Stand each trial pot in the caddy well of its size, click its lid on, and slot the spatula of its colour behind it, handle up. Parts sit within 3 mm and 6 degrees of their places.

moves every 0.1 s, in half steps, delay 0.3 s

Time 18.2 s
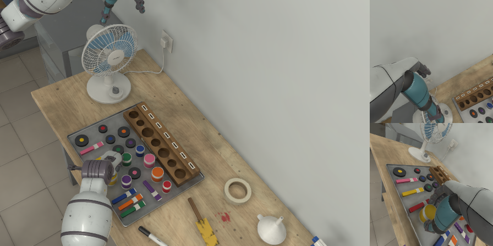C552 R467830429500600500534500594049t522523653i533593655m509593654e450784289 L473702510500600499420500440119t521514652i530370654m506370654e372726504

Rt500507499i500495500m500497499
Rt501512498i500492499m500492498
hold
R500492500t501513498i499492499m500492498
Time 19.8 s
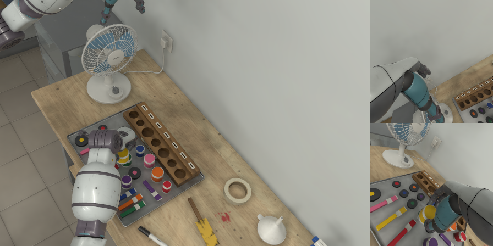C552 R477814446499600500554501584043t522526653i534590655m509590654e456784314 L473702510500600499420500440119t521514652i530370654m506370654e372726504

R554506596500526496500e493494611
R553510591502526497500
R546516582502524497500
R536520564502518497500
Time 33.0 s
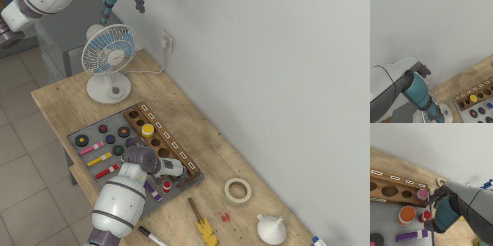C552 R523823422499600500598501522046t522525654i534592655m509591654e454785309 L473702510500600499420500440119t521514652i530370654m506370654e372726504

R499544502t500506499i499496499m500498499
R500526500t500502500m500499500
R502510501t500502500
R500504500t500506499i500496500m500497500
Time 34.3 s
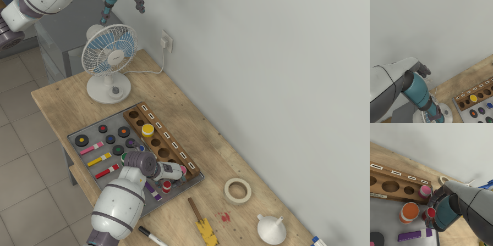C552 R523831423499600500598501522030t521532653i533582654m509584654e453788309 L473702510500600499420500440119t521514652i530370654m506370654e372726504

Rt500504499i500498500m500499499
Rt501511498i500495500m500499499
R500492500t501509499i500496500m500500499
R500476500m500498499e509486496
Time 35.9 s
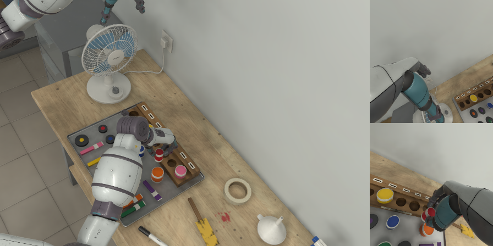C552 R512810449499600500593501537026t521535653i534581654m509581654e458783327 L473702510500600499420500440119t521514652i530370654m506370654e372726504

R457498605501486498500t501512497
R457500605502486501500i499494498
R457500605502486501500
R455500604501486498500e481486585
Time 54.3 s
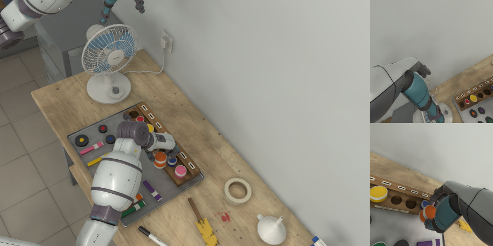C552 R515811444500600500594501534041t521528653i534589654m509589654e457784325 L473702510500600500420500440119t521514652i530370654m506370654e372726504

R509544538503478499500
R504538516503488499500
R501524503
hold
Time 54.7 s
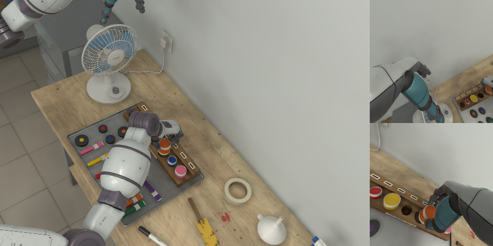C552 R518816461499600499583501556041t521528653i534589654m509589654e459780337 L473702510500600499420500440119t521514652i530370654m506370654e371726504

R499504502
hold
hold
hold
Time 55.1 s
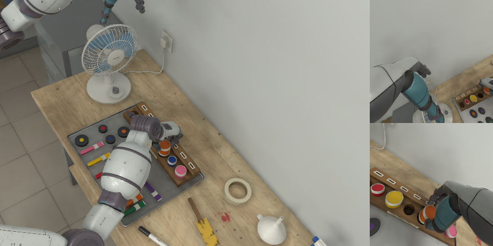C552 R518820462499600500581500558041t521528653i534589654m509589654e458781338 L473702510500600500420500440119t521514652i530370654m506370654e372726504

hold
R498506499
R498512499503500499500
R498518499
R501518498
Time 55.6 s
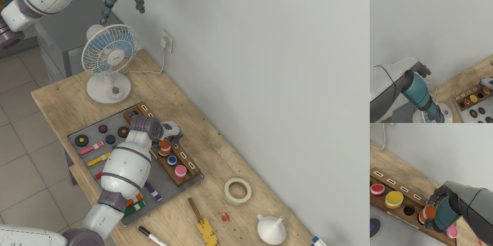C552 R519820462499600500581500558041t521528653i534589654m509589654e458782338 L473702510500600499420500440119t521514652i530370654m506370654e372726504

R500522500
R500528500
R500528500
R500522500
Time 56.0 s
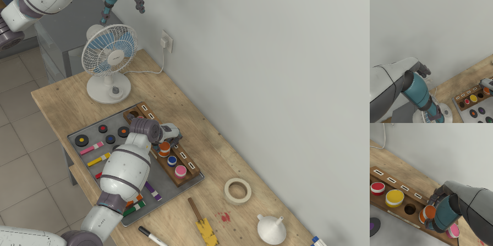C552 R518822462500600501581499558041t521528653i534589654m509589654e457783337 L473702510500600499420500440119t521514652i530370654m506370654e372726504

hold
hold
R500500500
hold
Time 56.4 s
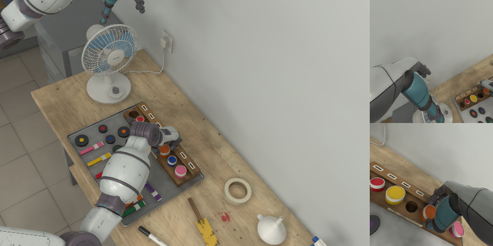C552 R518828462499600501581500558041t521528653i534589654m509589654e456785338 L473702510500600499420500440119t521514652i530370654m506370654e372726504

hold
Rt500506499i499497499m500497499
Rt501500500i500499500m500499500
Rt500499500i500501500m500501500
hold
Rt500499500i500501500m500501500
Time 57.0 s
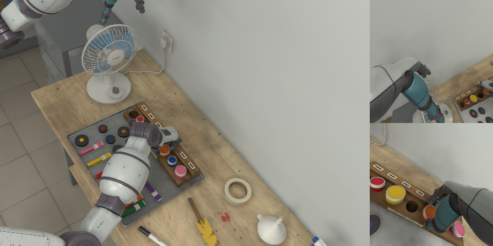C552 R518829462500600501581499558042t521527653i534590654m509590654e456785338 L473702510500600499420500440119t521514652i530370654m506370654e371726504

Ri500501500m500501500
Rt500498500i500502500m500502500
Rm500502500
R500490500i500501500
R500474500t500498500m500499500
R492462493m500499500
R479462478t500499500e509490470
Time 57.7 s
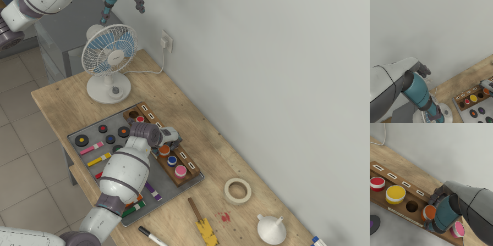C552 R518829462500600501581499558046t521525653i534592654m509592654e456785338 L473702510500600499420500440119t521514652i530370654m506370654e372726504

R459472456m500501500e504498447
R441480439e500506427
R430488427499500502500
R426496422
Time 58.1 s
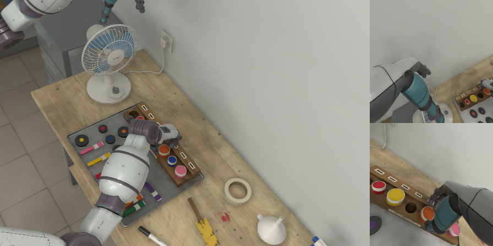C552 R517822460500600502581499558048t521523653i534593654m509592654e457784335 L473702510500600499420500440119t521514652i530370654m506370654e371726504

R426498425
R426502425
R428506426496500502500e485500421
R432510428e486496423
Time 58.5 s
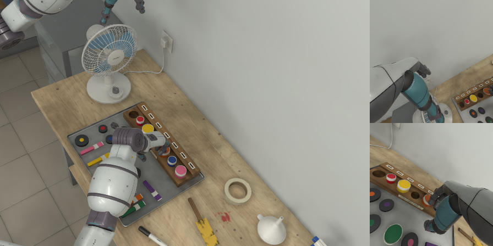C552 R506819449500600502581499558049t521523653i534593654m509593654e456786319 L473702510500600499420500440119t521514652i530370654m506370654e372726504

R442512441
R457518455
R473518474
R488512488
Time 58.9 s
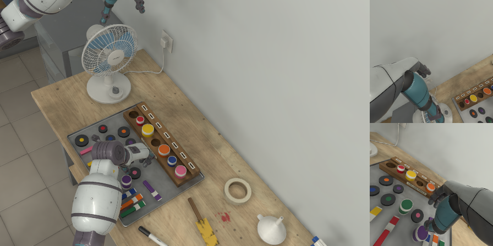C552 R491820434501600501581499558049t521523653i534593654m509593654e452786302 L473702510500600499420500440119t521514652i530370654m506370654e372726504

R498508496
hold
R500502500
hold
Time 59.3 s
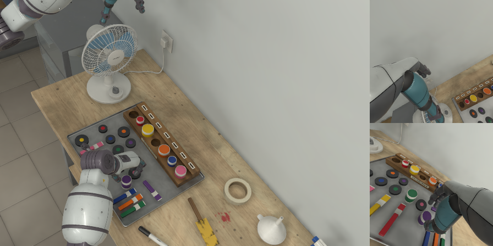C552 R483823426500600501581500558049t521523653i534593654m509593654e449787295 L473702510500600499420500440119t521514652i530370654m506370654e372726504

hold
R498520499
R498540499t500504500i499499500m500498500
R499542497t500501500m500499500
R501526498t500502500
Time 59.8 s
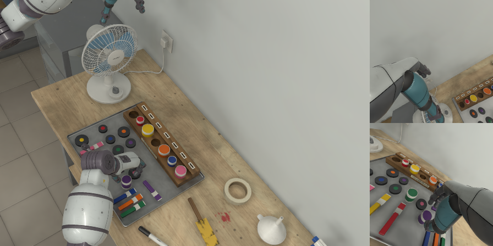C552 R483823426500600500581500558049t521523653i534593654m509593654e449787295 L473702510500600499420500440119t521514652i530370654m506370654e372726504

R500512500t501507499i500496500m500497500
Rt500499500i500501500m500501500
Rt500504500i500498500m500498500
Rt499497500i500501500m500500501
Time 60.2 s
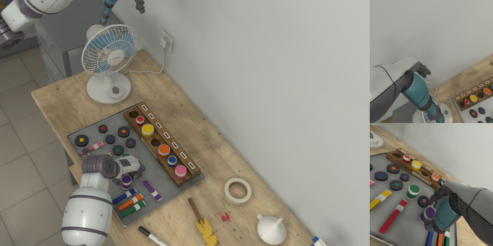C552 R483829425499600500581500558046t521525653i533592654m509592654e448789295 L473702510500600499420500440119t521514652i530370654m506370654e372726504

Rt500498500i500499500m500499500
Rt500501500i500498500m500498500
Rt500504500i500496500m500494499
Rm500495500
Rt500504500i500496500m500495500
Rt500498500i500496500m500499500
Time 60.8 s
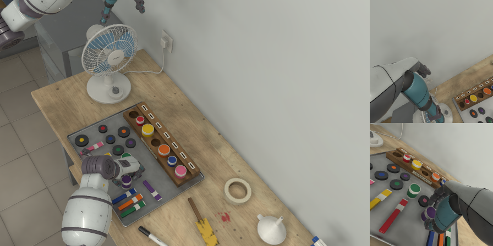C552 R483831425500600500581500558043t521527653i533590654m509590654e447790295 L473702510500600499420500440119t521514652i530370654m506370654e372726504

Ri500496500m500501500
Rt500499500i500501500m500499500
Rt500506499i500499499m500497499
Rt501511498i500497499m500495498
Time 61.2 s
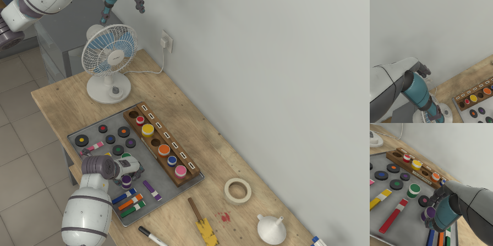C552 R483831425500600500581500558035t521530653i533585654m509586655e447790295 L473702510500600499420500440119t521514652i530370654m506370654e372726504

Rt500507499i500498500m500497499
R502490501t500506499i500498500m500496499
R502476504t500507499i499497500
R510458518t500508499m500495499
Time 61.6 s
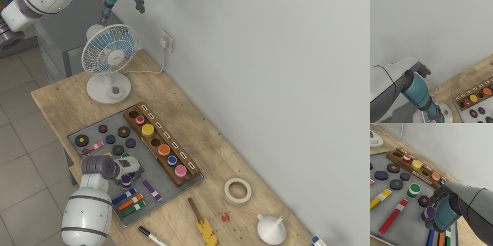C552 R483831425500600500581500558034t522530653i533585654m509585654e447790295 L473702510500600499420500440119t521514652i530370654m506370654e372726504

R519448538t500509499i499496499
R532448564i500495499m500494499e529488572
R544460585t501510498e530490593
R552476599t501512497i500495499m499493498e524494606
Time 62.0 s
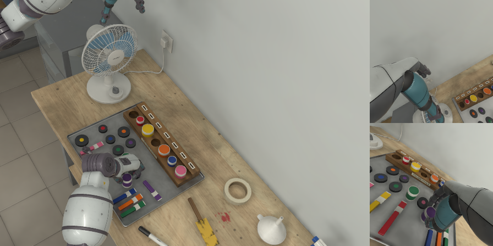C552 R484826426500600500581500558033t522531653i533584655m509585654e449789296 L473702510500600500420500440119t521514652i530370654m506370654e372726504

R554488603t501514497i499494499e517496611
R554496603e512492611
R554498603t500513497e509490608
R553502598e505488604
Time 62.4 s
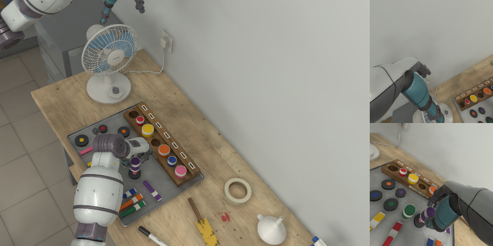C552 R492818442499600500581501558032t522531653i534584654m509584655e454787314 L473702510500600500420500440119t521514652i530370654m506370654e372726504

R548506590e501486594
R540508573
R527510552
R516510528
